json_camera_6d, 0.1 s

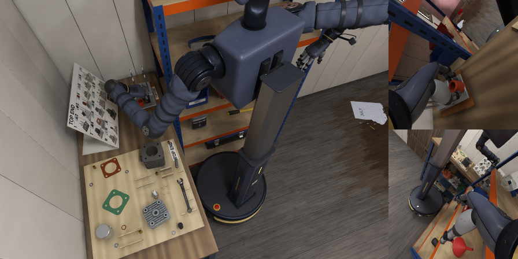R 598 -326 1262, 3 55 83, -87 42 -25, 96, tips 15 -12 123, 21 106 124, 4 106 125, -13 107 122, -28 104 102. L -291 -150 1340, -6 36 93, -92 34 -20, 26, tips 16 -26 124, 25 -66 125, 6 -67 125, -10 -43 56, -22 -42 51. Base. Camera 1135, -4 -55 -83
{"right": {"position": [0.598, -0.326, 1.262], "rotation": [0.487, 0.717, -0.498, -0.873, 0.422, -0.245], "gripper": 0.096, "thumb": [0.015, -0.012, 0.123], "index": [0.021, 0.106, 0.124], "middle": [0.004, 0.106, 0.125], "ring": [-0.013, 0.107, 0.122], "little": [-0.028, 0.104, 0.102]}, "left": {"position": [-0.291, -0.150, 1.340], "rotation": [0.391, 0.869, -0.305, -0.918, 0.345, -0.195], "gripper": 0.026, "thumb": [0.016, -0.026, 0.124], "index": [0.025, -0.066, 0.125], "middle": [0.006, -0.067, 0.125], "ring": [-0.010, -0.043, 0.056], "little": [-0.022, -0.042, 0.051]}, "base": [0.000, 0.000, 0.000]}

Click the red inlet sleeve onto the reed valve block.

{"right": {"position": [0.598, -0.326, 1.262], "rotation": [0.487, 0.717, -0.499, -0.873, 0.422, -0.245], "gripper": 0.096, "thumb": [0.015, -0.012, 0.123], "index": [0.021, 0.106, 0.124], "middle": [0.004, 0.106, 0.125], "ring": [-0.013, 0.107, 0.122], "little": [-0.028, 0.104, 0.102]}, "left": {"position": [-0.286, -0.182, 1.362], "rotation": [0.263, 0.908, -0.325, -0.964, 0.236, -0.121], "gripper": 0.011, "thumb": [0.019, -0.055, 0.113], "index": [0.022, -0.050, 0.120], "middle": [0.006, -0.052, 0.119], "ring": [-0.011, -0.042, 0.057], "little": [-0.022, -0.042, 0.051]}, "base": [0.000, 0.000, 0.000]}
